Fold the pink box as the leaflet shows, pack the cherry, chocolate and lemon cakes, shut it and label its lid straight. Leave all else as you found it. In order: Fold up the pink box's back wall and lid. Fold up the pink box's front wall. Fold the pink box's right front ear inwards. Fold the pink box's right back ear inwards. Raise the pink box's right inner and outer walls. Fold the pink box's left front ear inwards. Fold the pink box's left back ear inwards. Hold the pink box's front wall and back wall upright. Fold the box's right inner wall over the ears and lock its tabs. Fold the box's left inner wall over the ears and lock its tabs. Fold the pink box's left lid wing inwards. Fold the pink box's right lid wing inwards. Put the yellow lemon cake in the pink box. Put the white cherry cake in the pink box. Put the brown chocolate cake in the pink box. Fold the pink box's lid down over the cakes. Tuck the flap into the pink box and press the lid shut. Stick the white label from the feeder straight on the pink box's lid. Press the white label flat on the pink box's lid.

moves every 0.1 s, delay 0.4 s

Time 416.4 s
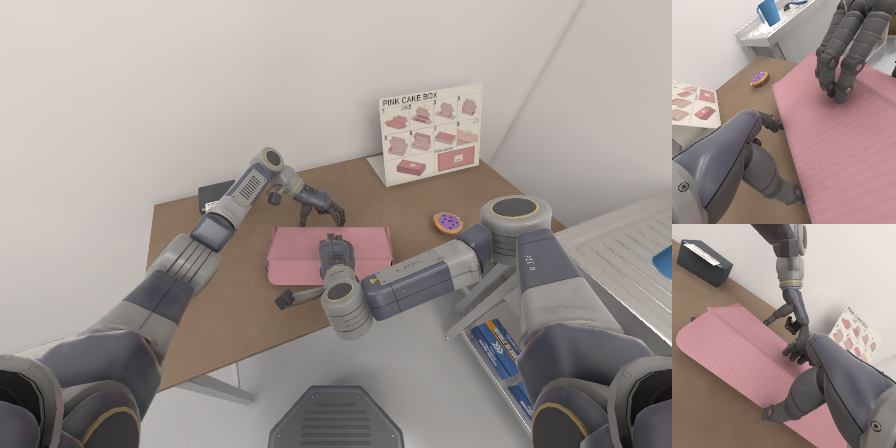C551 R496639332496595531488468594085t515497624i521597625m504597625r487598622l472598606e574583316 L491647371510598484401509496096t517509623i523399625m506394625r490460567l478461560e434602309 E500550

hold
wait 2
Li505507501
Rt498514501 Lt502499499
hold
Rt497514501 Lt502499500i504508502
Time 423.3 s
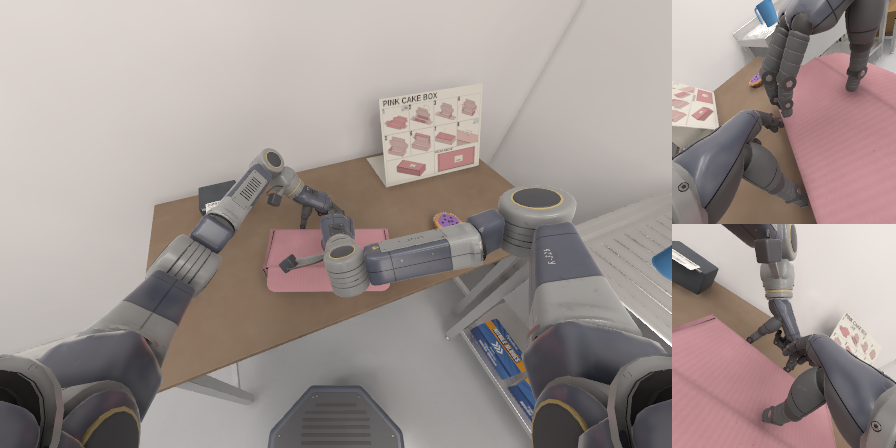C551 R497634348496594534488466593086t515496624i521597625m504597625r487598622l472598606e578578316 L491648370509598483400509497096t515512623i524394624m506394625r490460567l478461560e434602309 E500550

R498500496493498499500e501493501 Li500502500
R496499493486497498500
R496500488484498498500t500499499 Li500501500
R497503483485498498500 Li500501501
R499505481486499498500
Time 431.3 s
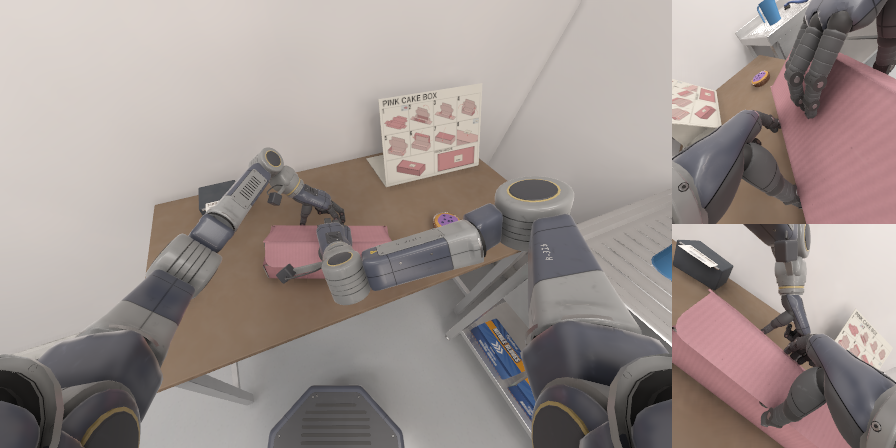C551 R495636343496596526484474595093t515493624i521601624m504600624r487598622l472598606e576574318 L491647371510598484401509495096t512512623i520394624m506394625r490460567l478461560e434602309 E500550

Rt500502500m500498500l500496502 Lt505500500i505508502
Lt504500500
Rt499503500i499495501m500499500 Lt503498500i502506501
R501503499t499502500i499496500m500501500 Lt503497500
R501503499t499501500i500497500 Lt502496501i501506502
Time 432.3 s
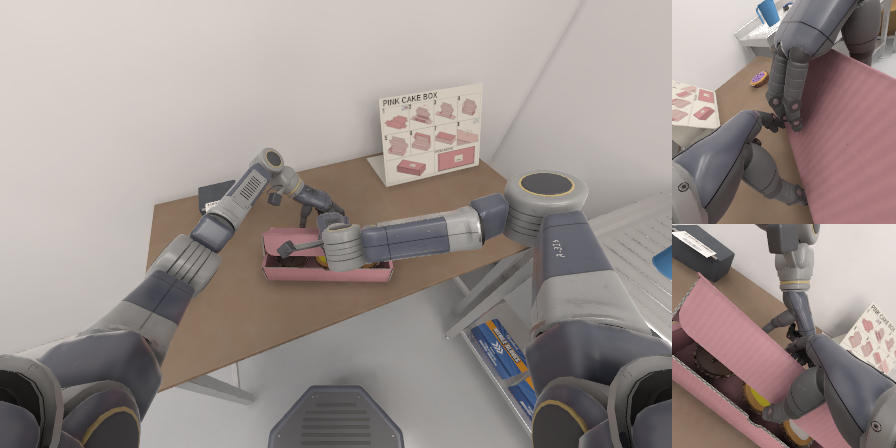C551 R495637347497599515484484597084t516498625i521598625m504597625r487592622l472594608e578572317 L491647370510598483401509496096t519512622i526398625m506394625r490460567l478461560e434602309 E500550

Ri500498500 Lt501499500i500504501
Lt499502501i500504501
Rt499503501 Lt498503500i500504501
Lt497504500i500503500
Lt499502499i500502500
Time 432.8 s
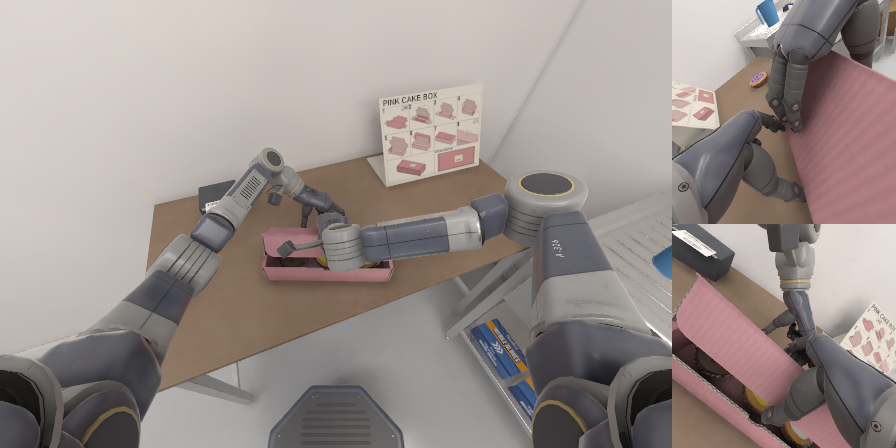C551 R495637347497599515484485597088t516495624i521599625m504598625r487592622l472594608e578572317 L491647370510598483400509496095t517509623i524403626m506394625r490460567l478461560e434602309 E500550

Li500501500
Rt498505501m500499500 Li501500500
Rt497507501i500497501
hold
hold
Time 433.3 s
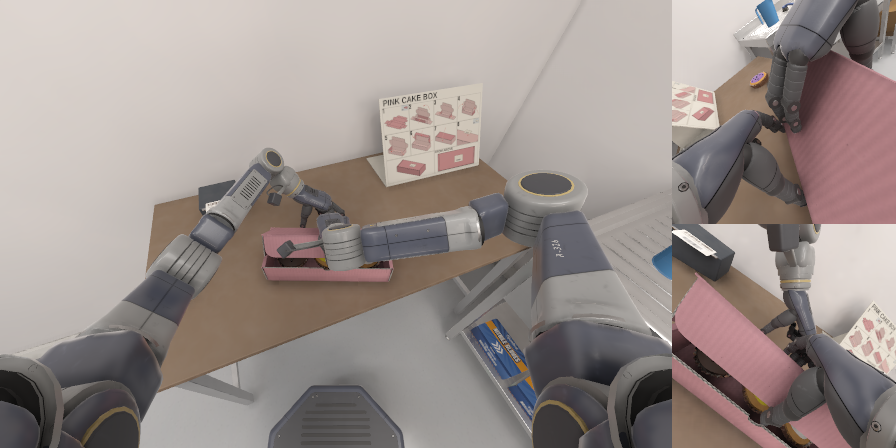C551 R495637347497599515484485598090t516493624i521599625m504598625r487592622l472594608e577572317 L491647370510598483400509496096t515512623i523405627m506394625r490460567l478461560e434602309 E500550

hold
Rt498505501
Rt498504501
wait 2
Rt497508501
Rt497511502i500496501
hold
Rt497508501
Rt498508501m501498501
Rt498509501i500494501r501499500
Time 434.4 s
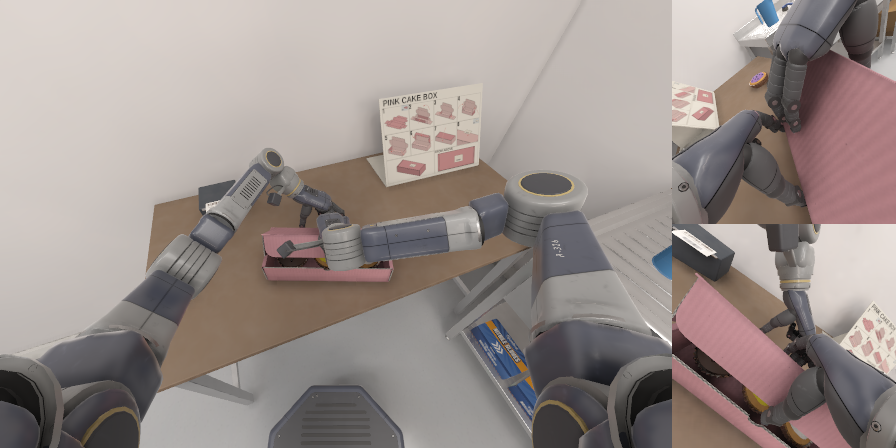C551 R495637347497599515484485598089t516494624i521599625m504598625r487592622l472594608e578572317 L491647370510598483400509496096t515512623i523404626m506394625r490460567l478461560e434602309 E500550

Rt498508501
Li501502500
Rm500497500 Li501502501
hold
hold
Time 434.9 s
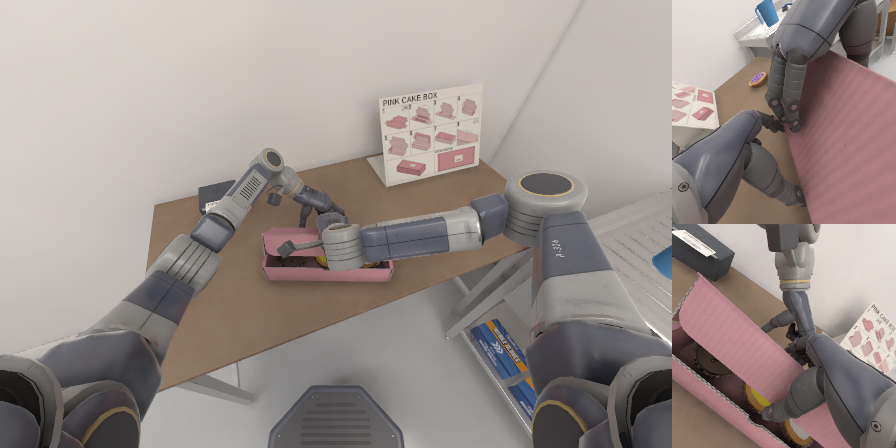C551 R495637348497599515484485597084t515499625i521599625m504598626r488592622l472594608e578572317 L491647370510598483400509496096t515512623i523404626m506394625r490460567l478461560e434602309 E500550

Rt498505500i500495501m500498500
Ri500496501r500499500 Li501501500
Rt497504500 Li501500499
Rt497502500m500499500 Li502499499
Rt498501500i500497500m500501500 Li502498500
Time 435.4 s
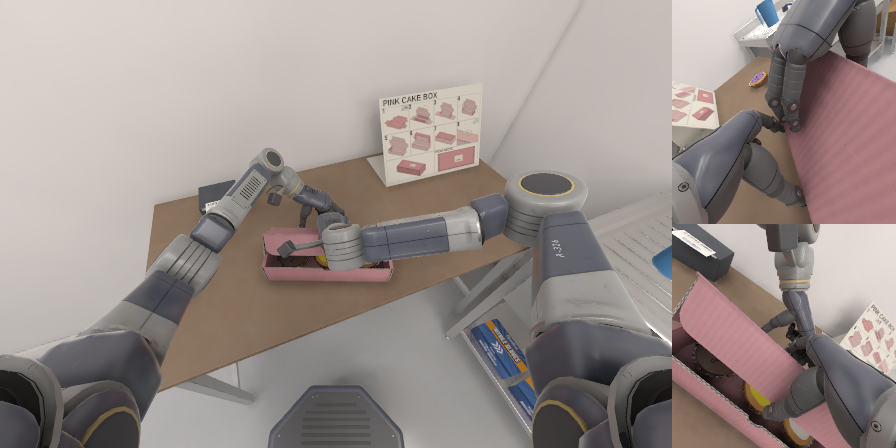C551 R495637348497599515484484597082t515500625i521598625m504597626r488592622l472594608e578572317 L491647370510598483400509496096t515512623i523404627m506394625r490460567l478461560e434602309 E500550

Rt499500500
Rt499500500 Li501500500
Rt499500500i500498501
Rr499500500 Li501499499
Li501499500
Rt498505501i500497501m500499500 Li502498500
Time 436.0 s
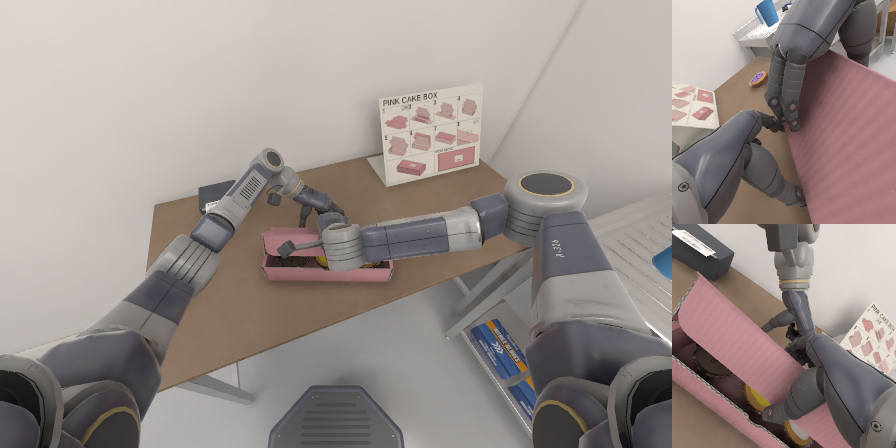C551 R495637348497599515484485598086t515497625i521599625m504598625r488592621l472594608e578572317 L491647370510598483400509496096t515512623i523403627m506394625r490460567l478461560e434602309 E500550

Rt498508502i500496501m500498500 Li502499500
Rt498509502
Rt498511502i500495501m500498500r501499500
Rt498514501i500493501m500497500
Rt499515501i500491501m500496500r501498500 Li501500500
Ri500491501m500495500r500497500
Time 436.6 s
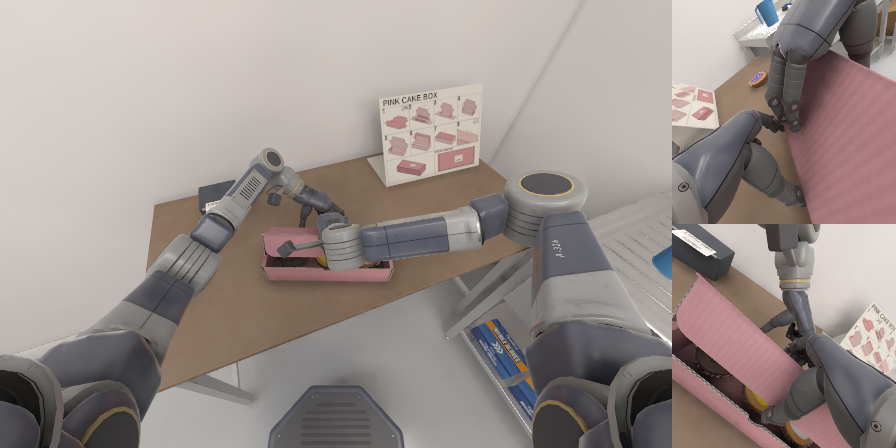C551 R495637347497599515484485598088t516495624i521599625m504598625r487592621l472594608e578572317 L491647370509598483400509496096t515512623i523403626m506394625r490460567l478461560e434602309 E500550

Rt499506500l500499500
Rt499501500i500493501m500498500r500499500
Rt499498500i500495501m500499500
Rt499497500i500497501m500500501
Rt499498499m500501500
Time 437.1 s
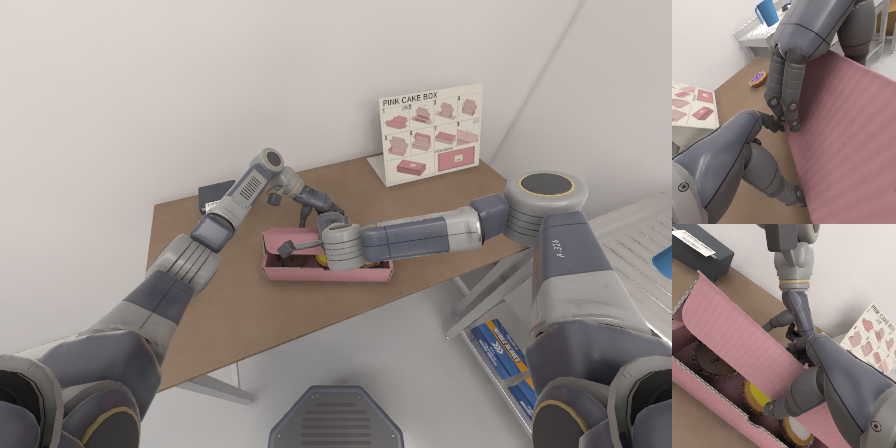C551 R495637348497599515484484597078t515505626i521598625m504597625r488592621l472594608e578572317 L491647370509598483400509496096t515512623i523403626m506394625r490460567l478461560e434602309 E500550

Ri500497500
Rt498505501m500499500r500500501
Rt498505501 Li501500500
Rt498503501
Ri500497501m499500500r500501500
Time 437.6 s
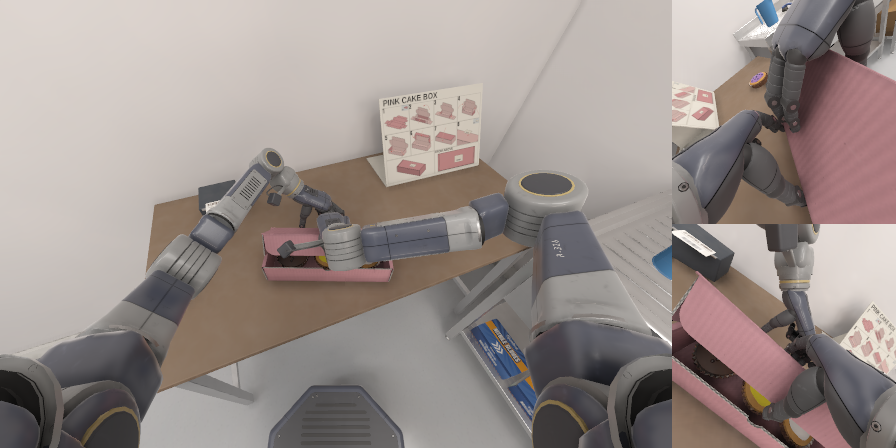C551 R495637348497599515484484597084t515498625i522598625m504597626r488591621l472593608e578572317 L491647370509598483400509497096t515512623i523403626m506394625r490460567l478461560e434602309 E500550

Rt499502500
Rm500499500 Li501500500
Rt499505501
Rt498505501
Rt498504501 Li501501500
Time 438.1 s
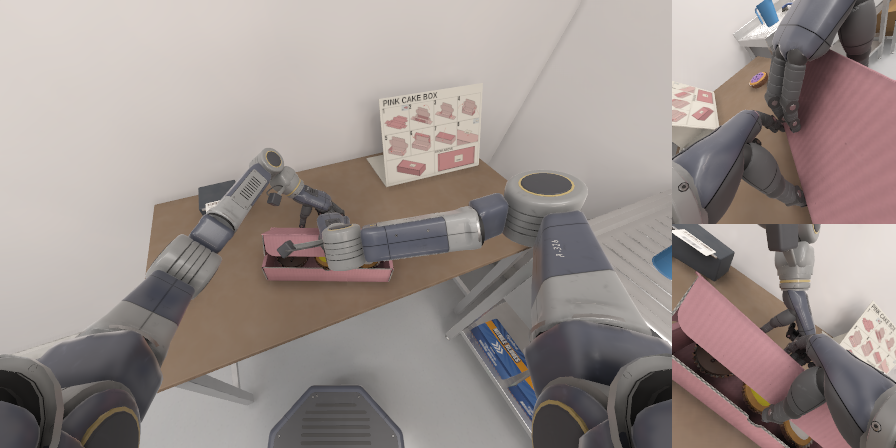C551 R495637347497599515484485598086t515497625i522599625m504598625r488593622l472593608e578572317 L491647370509598483400509497096t515512623i523403626m506394625r490460567l478461560e434602309 E500550

hold
Rt498507501 Li501501501
Rt498509501i500496501 Li501502501
Rt498510501i500495501 Li501500500
Rm500498500 Li501499499
Rt498505501 Li501497499
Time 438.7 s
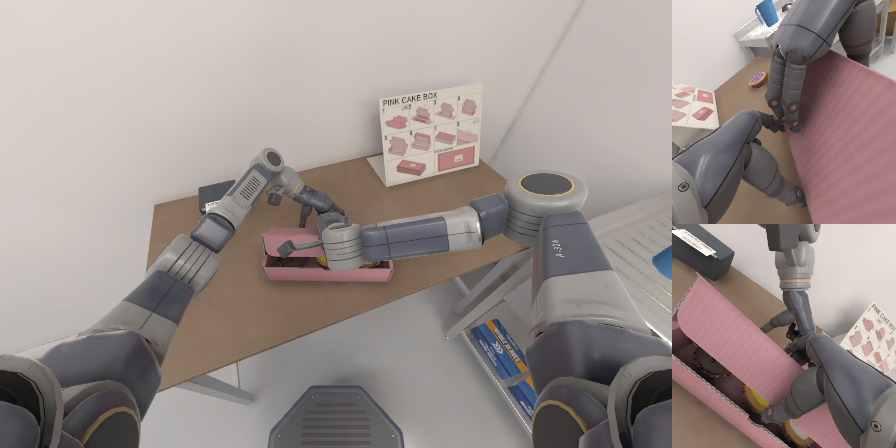C551 R495637347497599515484485598087t515496625i522599625m504598625r488593622l472593608e578572317 L491647370509598483400509497096t515512623i523404626m506394625r490460567l478461560e434602309 E500550

Rt498503500i500496501m500499500 Li501498500
Rt498501500 Li501500500
Li501499500
Rt499501500
Rt499501500i500497500
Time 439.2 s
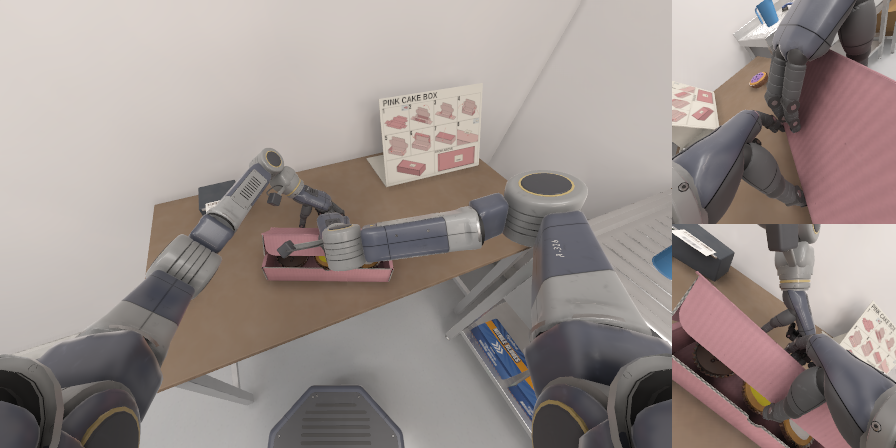C551 R495637348497599515484485598084t515499625i521599625m504597625r488593622l472593608e578572317 L491647370509598483400509497096t515512623i523403626m506394625r490460567l478461560e434602309 E500550

Li501498499
hold
Rt499502500m501500500
Li501500500
Li501501501
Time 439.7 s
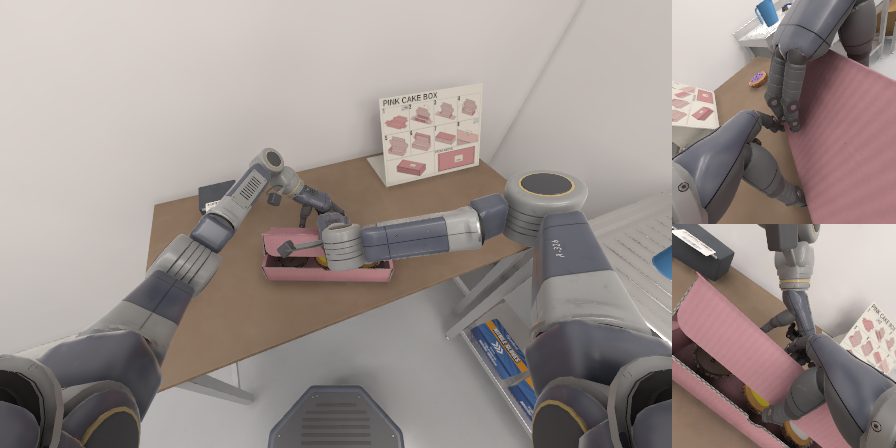C551 R495637348497599515484485598087t515496624i521598625m504597625r488593622l472593608e578572317 L491647370509598483400509497096t515512623i523402626m506394625r490460567l478461560e434602309 E500550

Rt499502501m499500500r499501500
hold
Li501498499
hold
Rt498506501m500499500 Li501497499
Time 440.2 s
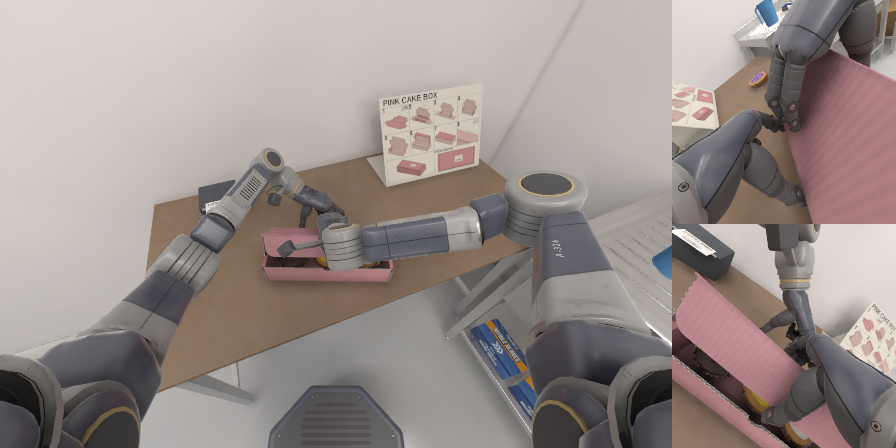C551 R495637347497599515484485598088t516495624i521599624m505598625r488593622l472593608e578572317 L491647370509598483400509497096t515512623i523403626m506394625r490460567l478461560e434602309 E500550

Rt498508501 Li501498500
Li501499500
Li501498499
Rt498504500i500497501m501499500
hold
Rt498503500 Li501500501
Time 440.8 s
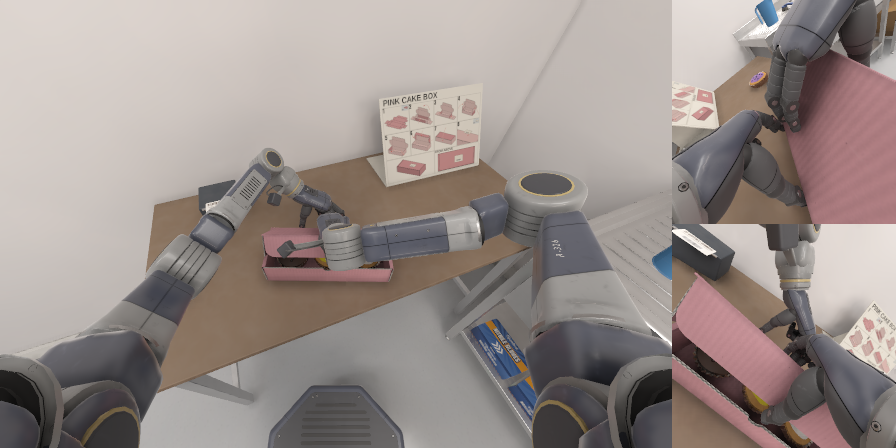C551 R495637347497599515484485598088t516495624i521599624m504598625r487594622l472593608e578572317 L491647370509598483400509497096t515512623i523402626m506394625r490460567l478461560e434602309 E500550

Rt499502501 Li501501501
hold
Rt499502501m500500501 Li501499499
Li501497499
Rt498507501m500499500
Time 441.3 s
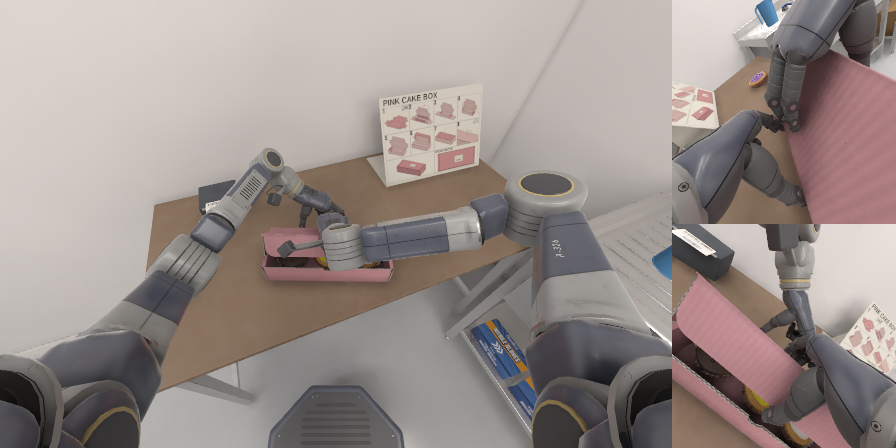C551 R495637347497599515484485598087t516496624i521599625m504598625r487594622l472593608e578572317 L491647370509598483400509497096t515512623i523402626m506394625r490460567l478461560e434602309 E500550

Rt498512501i500495501m500498500
Rt498515502i500494501m500497500r500499500
Rt498510501
Rt499505501m500498500 Li501499500
Rt499500500i500495501m500499500
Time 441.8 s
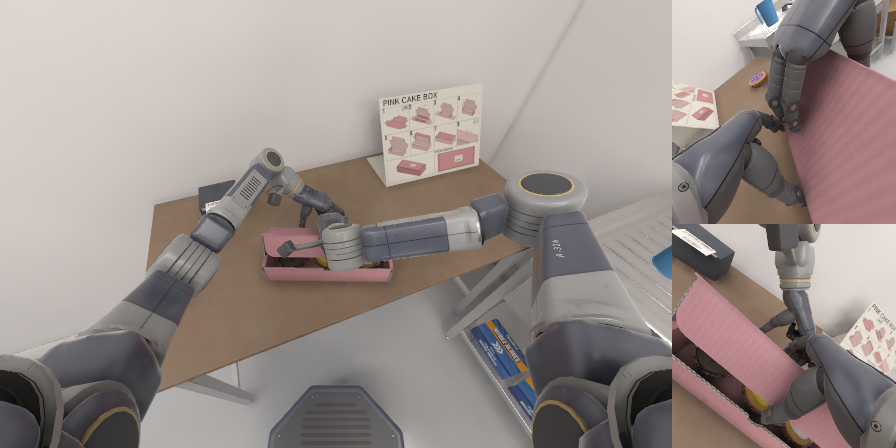C551 R495637347497599515484485598088t516495624i521599625m504598625r487594622l472593608e578572317 L491647370509598483400509497096t515512623i523402626m506394625r490460567l478461560e434602309 E500550

Rt499499500i500496501
Rt499499500i500497501
hold
Rt499503500 Li502498499
Rt499507501i500496501
